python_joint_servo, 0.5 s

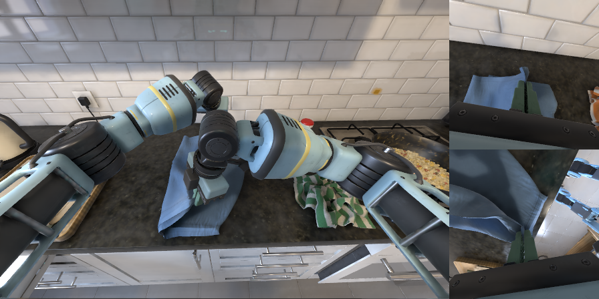R joints 93 11 -75 106 82 -89 153, 372 69 1034, -3 27 -96, -87 -48 -11, 4. L joints 100 6 -77 55 51 -68 46, 727 38 1073, 64 -6 -77, -10 -100 0, 3. Torso joints 483. Base. Head 0 42. Camera 143 1 1412, 74 0 -67, 0 -100 0
right.servo_j([1.628, 0.195, -1.314, 1.849, 1.435, -1.552, 2.662])
right.gripper.move(0.004)
left.servo_j([1.752, 0.099, -1.337, 0.952, 0.884, -1.186, 0.796])
left.gripper.move(0.003)
torso.move(0.483)
base.move(0.000, 0.000, 0.000)
head.move(0.001, 0.732)

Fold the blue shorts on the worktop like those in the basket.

right.servo_j([1.636, 0.087, -1.326, 1.749, 1.413, -1.545, 2.670])
right.gripper.move(0.001)
left.servo_j([1.752, 0.100, -1.338, 0.955, 0.883, -1.187, 0.797])
left.gripper.move(0.000)
base.move(0.000, -0.034, -0.001)
